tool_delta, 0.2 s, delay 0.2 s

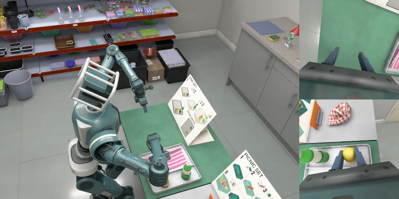R 126 1291 817, 32 76 -56, -88 1 -48, 33. L 3 1237 1298, 20 98 6, 32 -1 -95, 60. Base. Camera 1390, 2 67 74, 100 -3 0

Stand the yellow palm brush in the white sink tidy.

R491499513500500500495 L500500500 B500500500
